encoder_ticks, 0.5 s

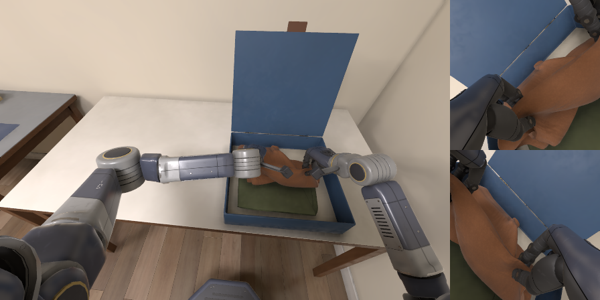R joints 70 41 -73 106 41 -68 2, 517 -248 915, 14 4 -99, 95 28 14, 2, tips 19 33 124, 21 51 126, 8 49 126, -13 47 121, -28 87 110. L joints 10 66 -90 88 24 -71 71, 524 -73 898, 14 -4 -99, -96 26 -14, 3, tips 17 -38 124, 21 -56 126, 5 -56 126, -13 -51 123, -28 -50 109. Torso joints 583. Base. Head 5 48. Camera 112 5 1443, 66 6 -75, 9 -100 0
2840,2517,1219,3252,2519,1277,2069,2,19,33,124,21,51,126,8,49,126,-13,47,121,-28,87,110,2160,2803,1025,3054,2321,1239,2857,3,17,-38,124,21,-56,126,5,-56,126,-13,-51,123,-28,-50,109,583,0,0,2048,2106,2595

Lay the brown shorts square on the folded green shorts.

2981,2404,1126,3314,2451,1311,2014,0,21,74,103,18,25,112,5,38,120,-13,48,121,-27,88,110,2167,2766,972,3102,2227,1213,2936,0,21,-78,101,19,-32,114,5,-43,119,-12,-48,122,-28,-50,109,583,0,0,2048,2106,2595
